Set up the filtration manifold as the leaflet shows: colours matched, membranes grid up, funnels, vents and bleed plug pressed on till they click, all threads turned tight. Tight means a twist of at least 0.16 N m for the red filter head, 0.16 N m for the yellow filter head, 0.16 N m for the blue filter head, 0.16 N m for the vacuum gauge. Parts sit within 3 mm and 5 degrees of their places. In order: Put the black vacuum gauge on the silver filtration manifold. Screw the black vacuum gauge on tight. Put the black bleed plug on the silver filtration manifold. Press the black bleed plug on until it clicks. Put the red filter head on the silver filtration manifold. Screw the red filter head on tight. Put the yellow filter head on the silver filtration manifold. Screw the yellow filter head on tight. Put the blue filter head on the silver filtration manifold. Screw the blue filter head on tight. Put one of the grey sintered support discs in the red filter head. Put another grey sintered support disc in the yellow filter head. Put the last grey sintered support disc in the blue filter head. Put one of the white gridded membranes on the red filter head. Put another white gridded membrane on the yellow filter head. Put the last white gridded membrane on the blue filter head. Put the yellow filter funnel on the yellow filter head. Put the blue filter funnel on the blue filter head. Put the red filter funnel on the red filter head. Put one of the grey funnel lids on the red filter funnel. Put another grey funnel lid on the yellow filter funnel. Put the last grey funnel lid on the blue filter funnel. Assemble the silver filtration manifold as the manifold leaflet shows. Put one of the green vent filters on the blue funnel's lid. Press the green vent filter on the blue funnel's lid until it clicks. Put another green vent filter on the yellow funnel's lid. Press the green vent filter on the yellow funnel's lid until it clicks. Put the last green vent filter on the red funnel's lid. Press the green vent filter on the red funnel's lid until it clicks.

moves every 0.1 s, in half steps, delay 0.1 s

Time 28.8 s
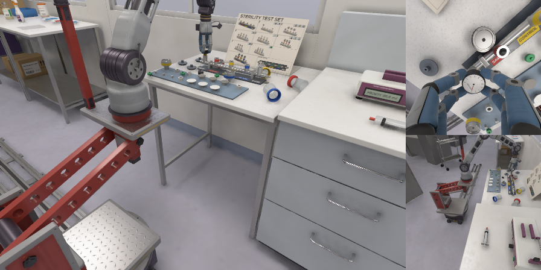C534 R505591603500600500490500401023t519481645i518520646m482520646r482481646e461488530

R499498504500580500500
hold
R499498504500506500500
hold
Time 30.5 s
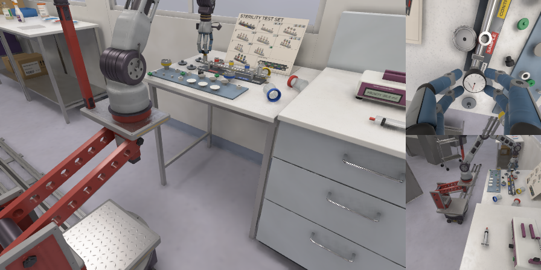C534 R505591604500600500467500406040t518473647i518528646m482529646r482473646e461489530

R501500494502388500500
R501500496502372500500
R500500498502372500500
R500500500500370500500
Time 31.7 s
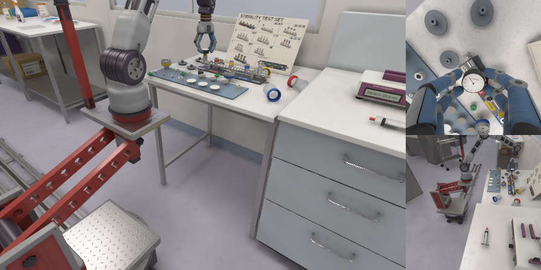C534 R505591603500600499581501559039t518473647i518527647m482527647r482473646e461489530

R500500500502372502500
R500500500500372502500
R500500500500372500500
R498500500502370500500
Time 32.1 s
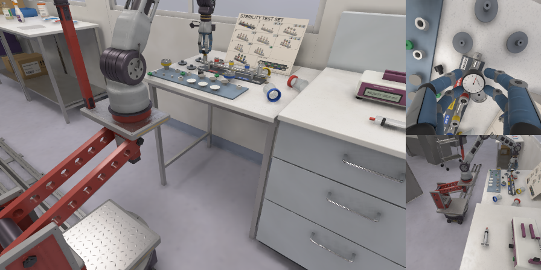C534 R505591603500600499494501600039t518473647i518527647m482527647r482473646e461489530

R500500500502370500500
R500500500500370500500
R500500500500398500500
R500500500500446500500
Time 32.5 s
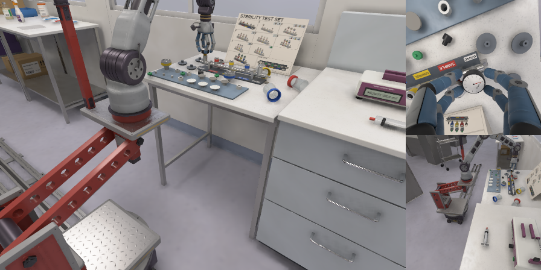C534 R505591603501600500421501562039t518473647i518527647m482527647r482473646e461488530

R500500500500484500500
R500500500
hold
Rt500502500i500498500m500498500r500501501
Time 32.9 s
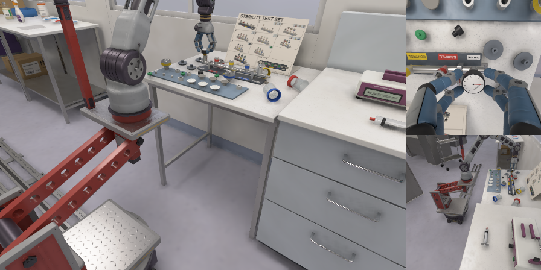C534 R505591603501600500417501556038t518473647i518527647m482527647r482473646e461488530

Rt500505500i500494500m500494500r500504501
Rr500504500
Rt500505500i500494500m500494500r500506500
Rt500505500i500494500m500494500r500506500
Rt500505500i500499500m500499500r500505500
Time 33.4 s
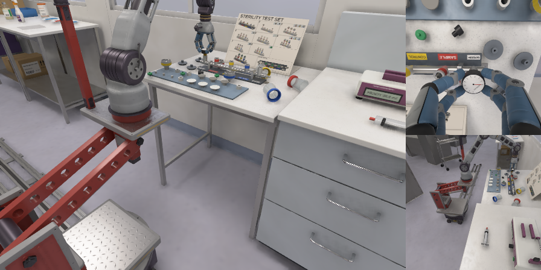C534 R505591603501600500417501556027t518478647i518522647m482522647r482477647e461488530

Rt500503499i500495498m500495498r500504498
Rt500507497i500487495m500487495r500511496
Rt500512495i500479492m500479492r500518493
Rt500514495i500478492m500478492r500520493
R500498500500508500500i500480492
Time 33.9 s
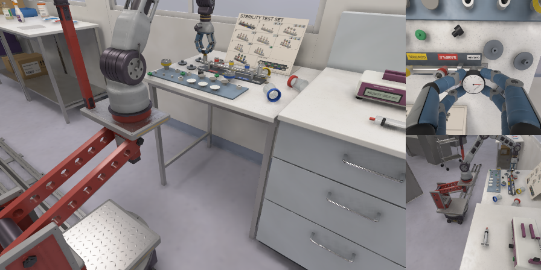C534 R505591603501600500417501556023t518480646i518520646m482520646r482479646e461488530

R500498500500550500500t500513495
R500498500500596500500
R500498500500622500500
R500498500500628500500
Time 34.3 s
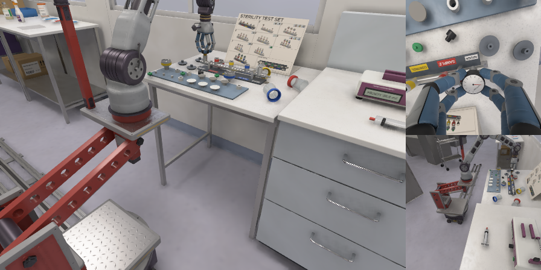C534 R505591603501600500458500591023t519481646i518519646m482520646r482479646e461488530

R498498500498630500500
R498498500498630500500
R498498502498628500500
R498498502500628500500
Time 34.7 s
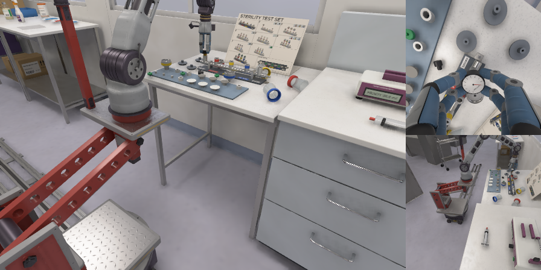C534 R505591603500600499534501594023t519481646i518519646m482520646r482479646e461489531

R500498502500630500500
R500498502500630500500
R500498502498630500500
R498498502498630500500
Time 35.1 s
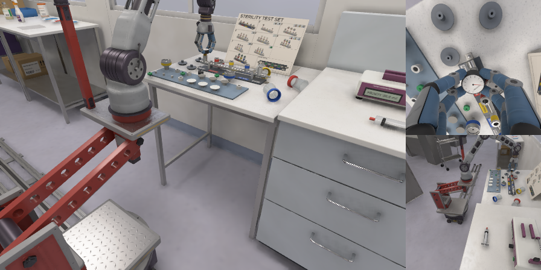C534 R505592603499600500594501533023t519481646i518519646m482520646r482479646e461489531

R498498502498628498500
R500498502500628498500
R500498502500628500500
R500498502500630500500
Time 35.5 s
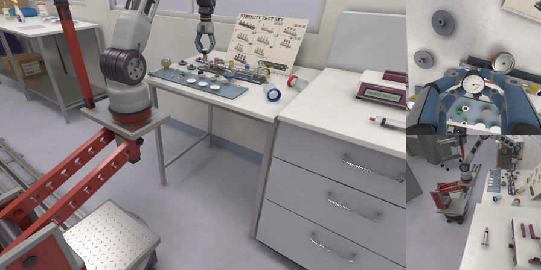C534 R505592603499600500579501438022t519481646i518519646m482520647r482479646e461489530

R500498502498630500500
R500498502498630500500
R500498502498630500500
R500498502500620498500
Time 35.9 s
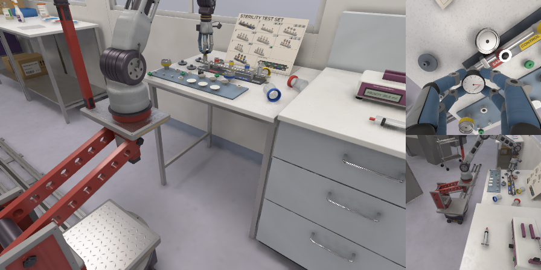C534 R505592603499600500512500401023t519481646i518519646m482520647r482480646e461489530

R500498502500578498500
R500498502500534500500
hold
hold
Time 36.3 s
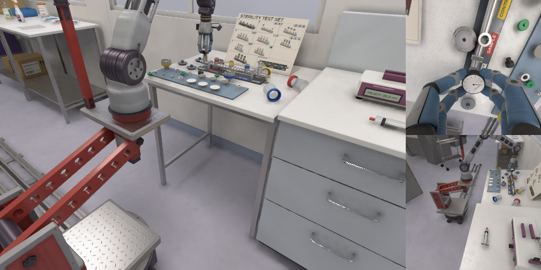C534 R505592603500600501466500406023t519481646i518520646m482520647r482480646e461489530

Rt500509496i500485495m500484494r500515494
Rt500503499i500495499m500494499r500505499
Rt500499500i500501500m500501500r500499500
hold
Rt500499500r500499500
Rt500499500i500500499m500500499r500499500
Rt500497500i500502500m500502500r500497500
Rt500493500i500505500m500506500r500495500
Rt500494501i500505500m500506500
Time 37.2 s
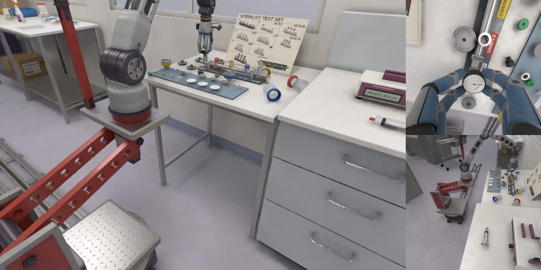C534 R506591603500600501466500406030t519478646i518524647m482524647r482477647e461489530

Ri500505500m500504500
R500500500500492500500t500499500i500502500m500501499
R500500498500450500500
R499500496500404500500i500499500m500499500
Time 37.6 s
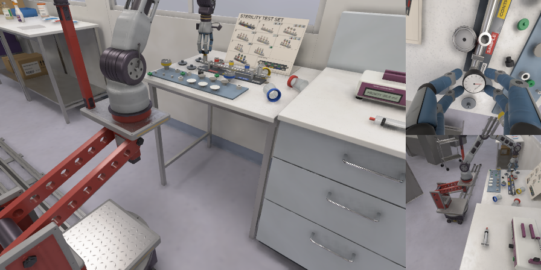C534 R505591604500600501470501405040t519473647i518528647m482528647r482473647e461489530

R499500496502378500500
R498500498502372500500
R500500500502370500500
R500500500500370500500
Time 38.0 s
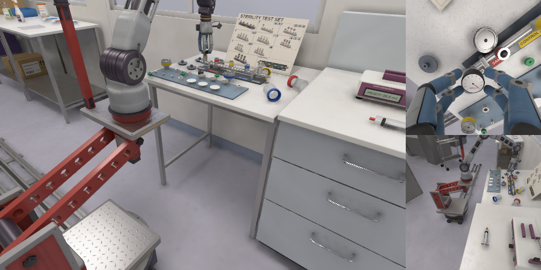C534 R505591603500600500560501420039t519473646i518528647m482528647r482473647e461488530

R500500500500370500500
R500500500502372500500
R500500502502372502500
R502500500500372502500
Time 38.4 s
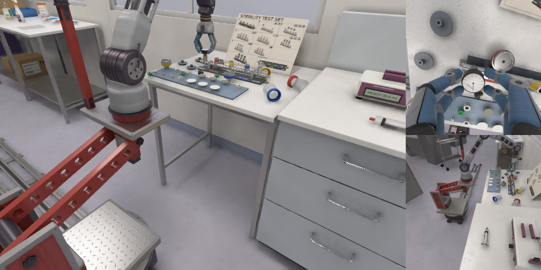C534 R505591603500600500599500485039t519473646i518528647m482528647r482473647e461488530

R500502500500370500500
R500500500502370500500
R500500502502370500500
R502500502500372502500
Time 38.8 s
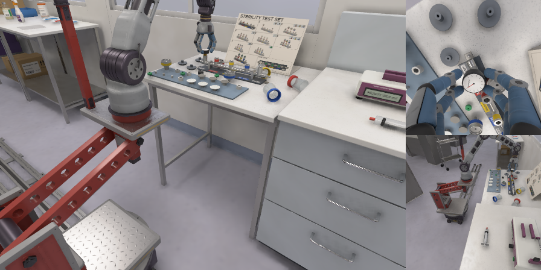C534 R505591603500600500574500568039t519473646i518528647m482528647r482473647e461489530

R500500500500372500500
R500500500502370500500
R498500500502370500500
R500500500500372502500
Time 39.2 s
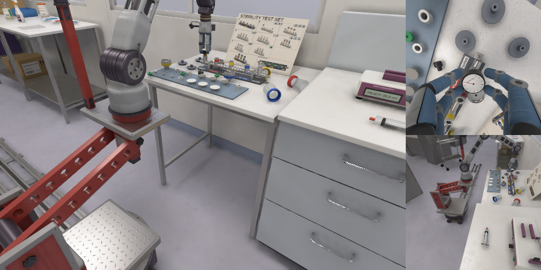C534 R505591603501600500493500600039t519473646i518528647m482528647r482473647e461488530

R500500500500372500500
R500500500500378500500
R498500500500420500500
R500500500500466500500
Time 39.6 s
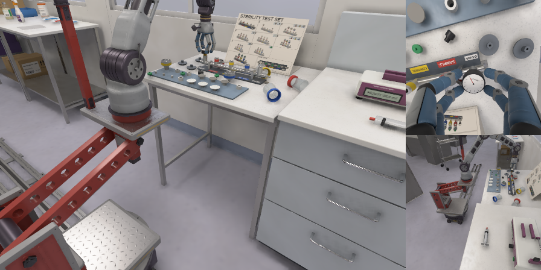C534 R505591603501600500418501558039t519473646i518528647m482528647r482473647e461488530

hold
hold
hold
Rt500503500i500496500m500496500r500504500
Rt500504500i500495500m500494500r500505500
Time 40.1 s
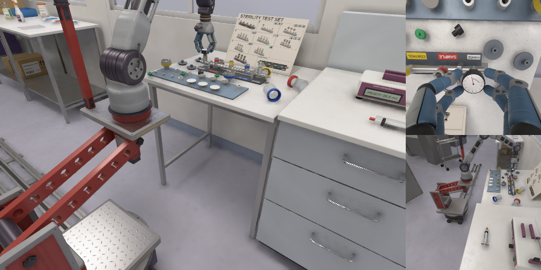C534 R505591603501600500417501556036t519474646i518526647m482526647r482474647e461488530

Rt500504500i500495500r500505500
Rt500504500i500495500m500494500r500505500
Rt500504500i500495500m500494500r500505500
Rt500504500i500495500m500499500r500502500
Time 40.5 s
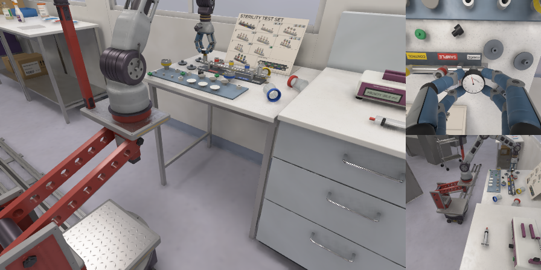C534 R505591603501600500417501556028t519478647i518522647m482521647r482478647e461488530

Rt500502499i500495498m500495498r500505498
Rt500509497i500486495m500484494r500515494
Rt500512495i500481492m500479492r500521492
Rr500519493
R500498500500524500500
R500498500500568500500
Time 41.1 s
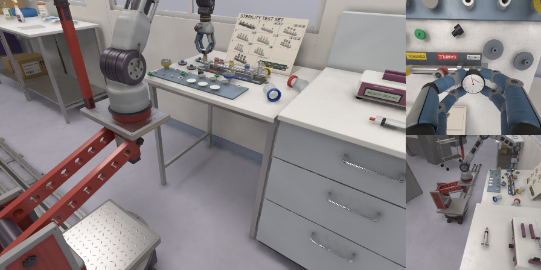C534 R505592603501600500417501556023t519480646i518520646m482519646r482480646e461488530

R500498500500604500500
R498498498498618500500t499511496i500481493m500480492r500520492
R498498500498620500500t499513495i500479492m500478491r500522491
R498498500498622500500t499515494i500476490m500475489r500525489
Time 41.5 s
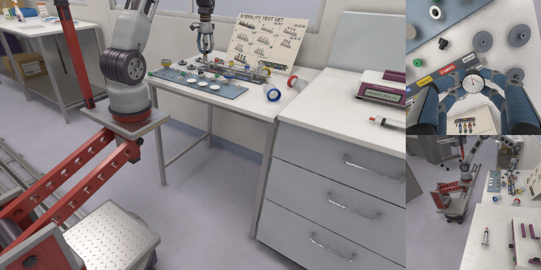C534 R505592603501600499473501596023t519480646i518519646m482519646r482480646e461489530

R498498500500622500500t500516494m500474489r500526489
R498498500500620500500
R498498500500620500500i500476490
R498498500498620500500t499515494
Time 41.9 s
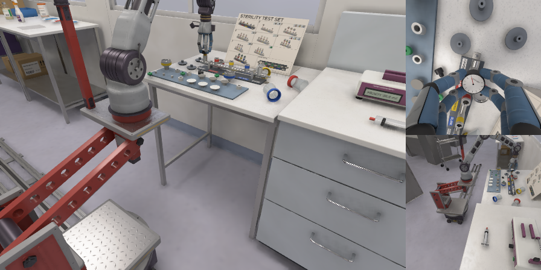C534 R505592603500600499553500585022t519481646i518519646m482519646r482481646e461489530

R498498500498620500500
R498498502498620500500
R498498502500620500500
R498498502500620500500
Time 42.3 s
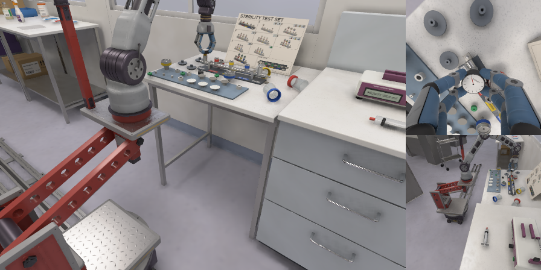C534 R505592603499600499598501518022t519481646i518519646m482519646r482481646e461489531

R498498502500620500500
R500498502498620500500
R500498502498620500500
R500498502498620500500
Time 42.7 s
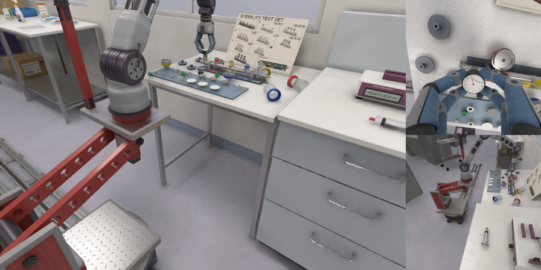C534 R505592603499600500580501440022t519481646i518519646m482519646r482481646e461489530

R500498502500620498500
R500498502500620498500
R500498502500596500500
R500498502500552500500
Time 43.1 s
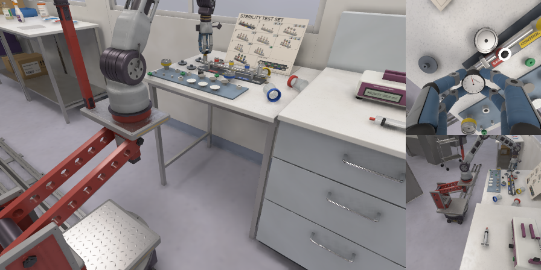C534 R505592603500600501510501401022t519481646i518519646m482520646r482481646e461488530

hold
hold
hold
Rt500508497i500487496m500486495r500512496
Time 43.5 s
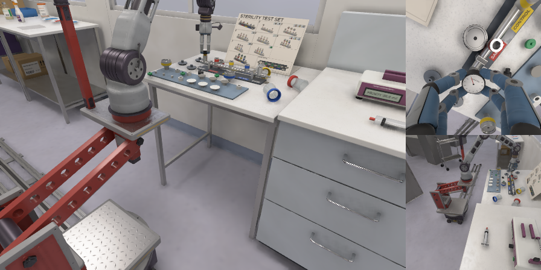C534 R505592603500600501498501400023t519480646i518520646m482520647r482481646e461488530

Rt500499500i500499500m500499500r500501500
Ri500501500m500501500r500499500
hold
Rt500499500i500500499m500500499r500499500
Ri500500499
Rt500495500i500504500m500504500r500495500
Rt500492500i500508500m500507500r500491500
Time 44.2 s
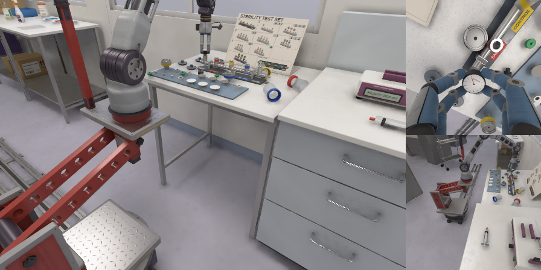C534 R505592603500600501498501400028t519479646i518522646m482523647r482479647e461488530

Ri500508500m500508499r500490499
Rt500497501m500505500r500494500
Ri500502500m500501500r500498500
Ri500499500r500501500
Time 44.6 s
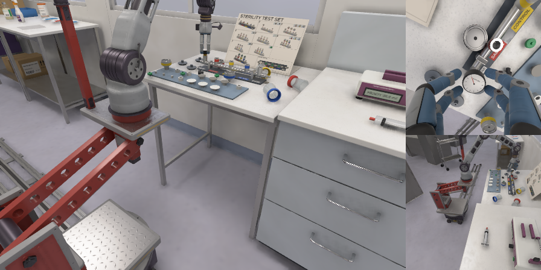C534 R505592603500600501497501400041t519472647i518529646m482529647r482471646e461488530

Rr500501500
Rt500499500
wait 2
R497482495493462495500
R493466491487422490500
R488454484481394489500
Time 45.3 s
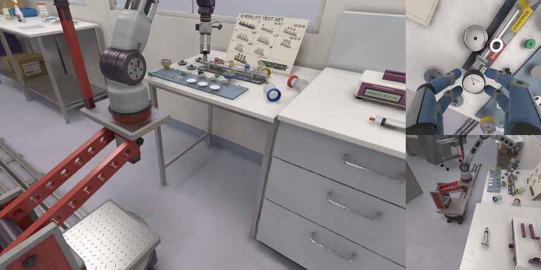C534 R505588603504600497522496402042t519471647i518529646m482529647r482471646e459488530

R485458476479388489500
R480464469475386490500
R479474465473386492500
R477486462470388496500
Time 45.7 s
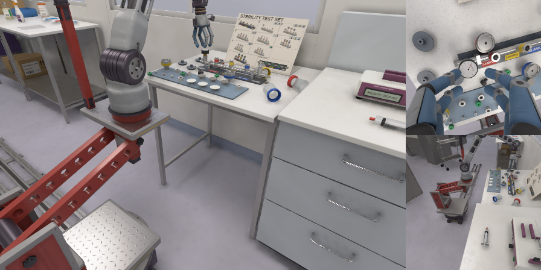C534 R502582598515598489578482440042t519471647i518529646m482529647r482471646e453483526

R477494460468388498500
R477508459466388497500
R476518458464388497500
R475530460460390498500
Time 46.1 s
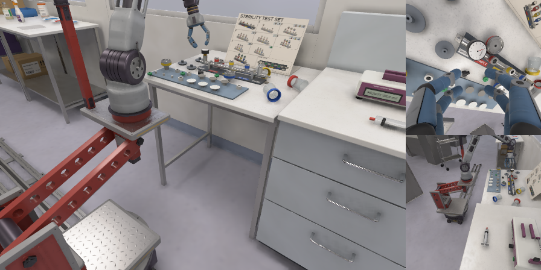C534 R498581589529595485595474517042t519471647i518529646m482529647r482471646e446479521

R477540462458392500500
R481546465455392502500
R482548467453392502500
R485546476451394501500
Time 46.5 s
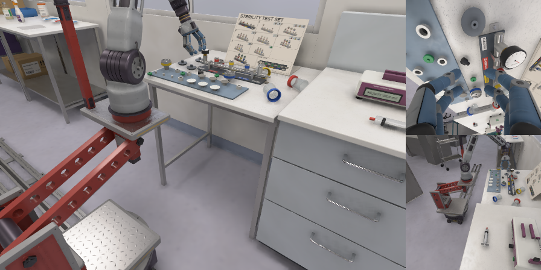C534 R494589582541590484555489583042t519471647i518529646m482529647r482471646e442478520

R488538482454402500500
R495522491470436500500
hold
R500502500
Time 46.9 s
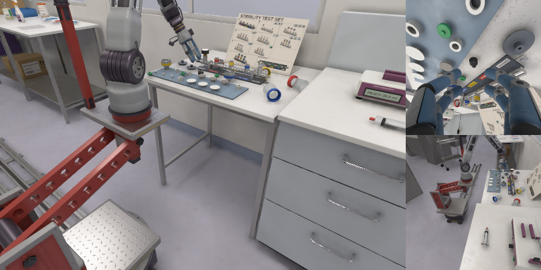C534 R492595579550585487502514599042t519471647i518529646m482529647r482471646e441478520

R500500500500502500500
hold
R506512499500500500500t500504500i500497500m500497500r500503500
R515536496500498500500t500503499m500496499
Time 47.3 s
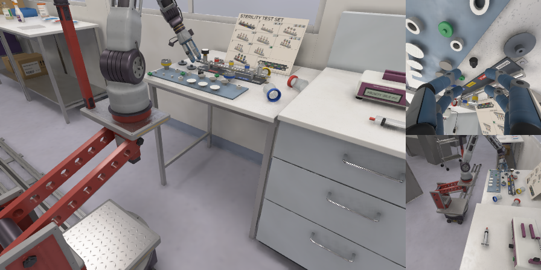C534 R492596579550585487502514599042t519471647i518529646m482529647r482471646e441478521

R525556493t500509497i500489497m500488497r500512497
R531562492500498500500t500501500i500499500m500498500r500501500
R531554494t500504499i500495499m500495499r500505499
R525540495t500497502i500504502m500504502r500496502
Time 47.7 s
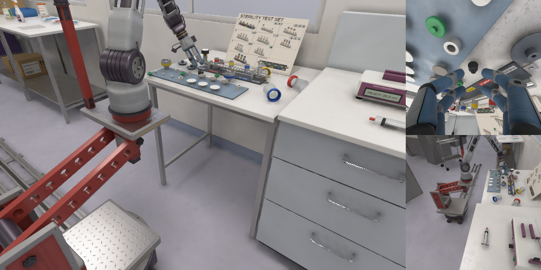C534 R497606578550586487501515599030t519477646i518522645m482522645r482477645e446482527

R514524498
hold
hold
hold
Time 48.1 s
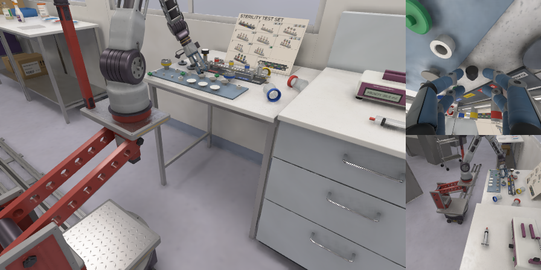C534 R500611577550586487501514599035t519475647i518525647m482525647r482475647e447484529

hold
R500500498t500507500i500495501
Ri500496501
Ri500495501
Ri500494500
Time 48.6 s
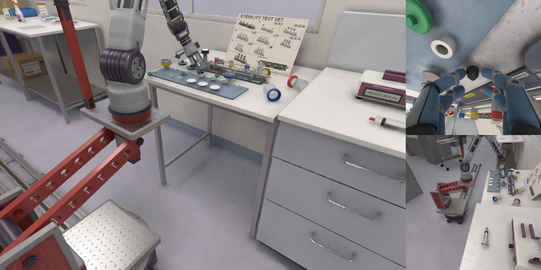C534 R500611577550586487501514599025t519481647i518522648m482525647r482475647e447484529

Ri500493500
Ri500493499
Rt500501500i500492499
Rt499502499i500492498
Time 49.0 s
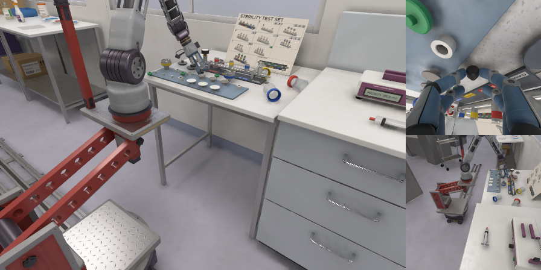C534 R500611577550586487501514599020t519480647i518517648m482525647r482475647e447484529

Rt499504498
Rt499506497
Rt500508497
Rt500509497
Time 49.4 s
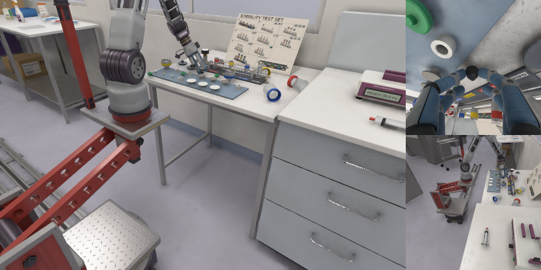C534 R500611577550586487501514599019t518481646i518516648m482525647r482475647e447484529

hold
R504492499497512504500
R513474496492536513500
R530460490489556523500
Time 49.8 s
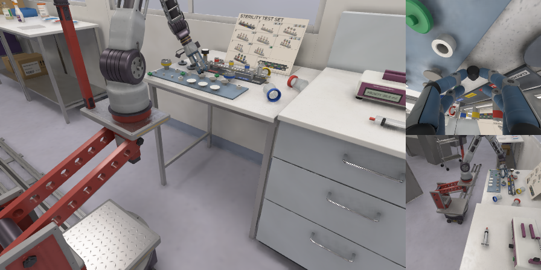C534 R501609576546587481510517598019t518483646i518518648m482525647r482475647e449484529

R547452482490566531500
R568452475493564539500
R585450471498560544500
R597454467506554545500
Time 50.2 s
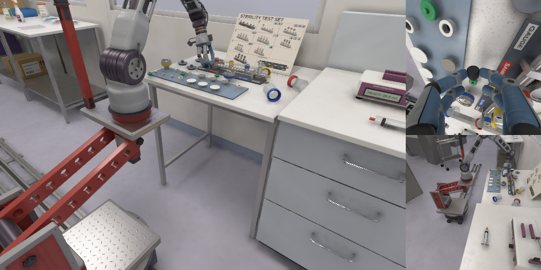C534 R515598571505593463548530582019t518483646i518518648m482525647r482475647e463489529

R604456464512550544500
R610460461518544545500
R615466459524540546500
R619472456532538543500
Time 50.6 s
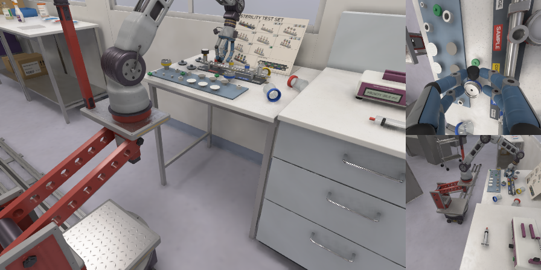C534 R533591564471593476560537571019t518483646i518518648m482525647r482475647e484497523

R621478454539536540500
R624482451547532537500
R626490451556530536500
R622502452566530531500
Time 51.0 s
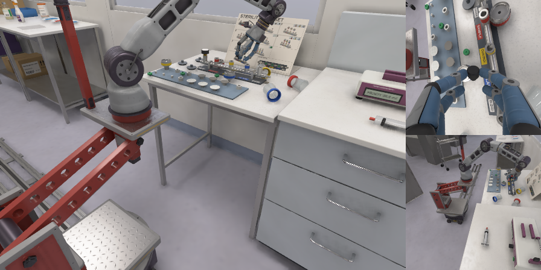C534 R557586556446583514567532567019t518483646i518518648m482525647r482475647e507511511

R613518455575530525500
R590534464574526516500
R560552478564520507500
R529548492544512502500
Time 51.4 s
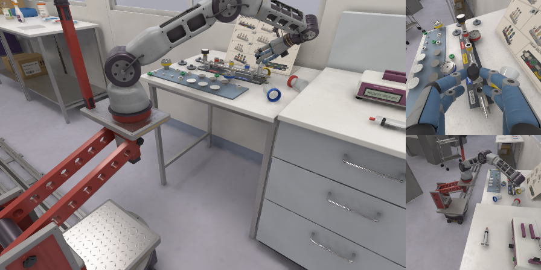C534 R575591550443558558575509565019t518483646i518518648m482525647r482475647e522528495

R510528497
R502508500506502501500
R498502500500502500500
hold
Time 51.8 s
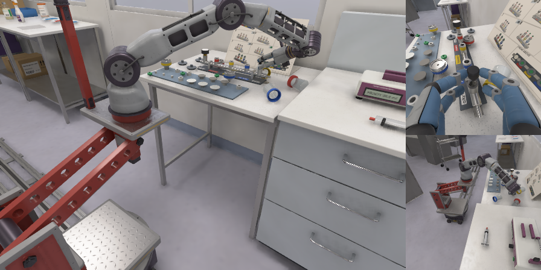C534 R576594550445552565577503563019t518483646i518518648m482525647r482475647e524530493

hold
R503500496504500499500
R503500490506500497500
R503508490
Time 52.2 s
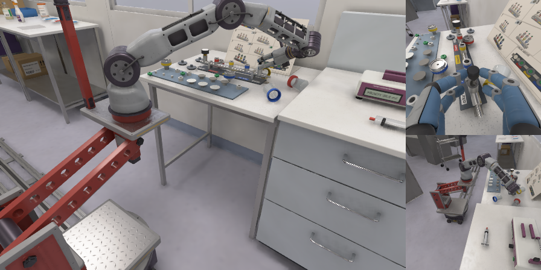C534 R577594549445551567578501563019t518483646i518518648m482525647r482475647e524530493

R501514496
R500518500
R500516500
R500516500
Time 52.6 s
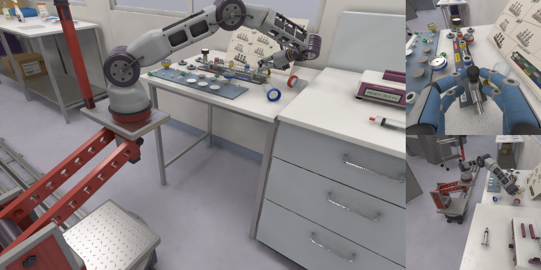C534 R577598549445551567577500563019t518483646i518518648m482525647r482475647e524531492

R500516500
R500514500
R500512500
hold
